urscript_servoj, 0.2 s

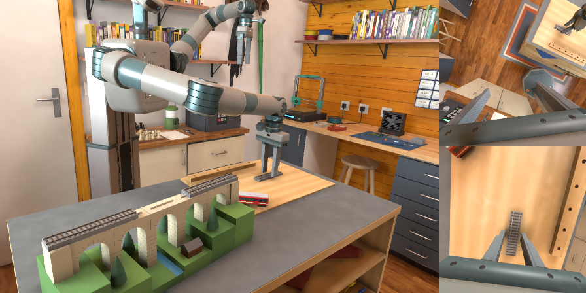R joints 80 16 -94 82 -98 81 9, 641 -25 33, 0 0 -100, -85 53 0, 43. L joints -5 124 30 119 -50 92 -140, 388 400 435, 0 0 -100, 0 -100 0, 128. Torso joints 780. Base. Camera 835 -1153 470, -32 90 -29, 94 35 4
servoj([1.3988, 0.2832, -1.6430, 1.4317, -1.7118, 1.4204, 0.1494]) # right
rq_move(169) # right
servoj([-0.0846, 2.1610, 0.5207, 2.0759, -0.8665, 1.6047, -2.4414]) # left
rq_move(0) # left
set_torso([0.780])
set_base([0.000, 0.000, 0.0000])

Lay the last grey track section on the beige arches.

servoj([1.3823, 0.2803, -1.6510, 1.4232, -1.7259, 1.4047, 0.1474]) # right
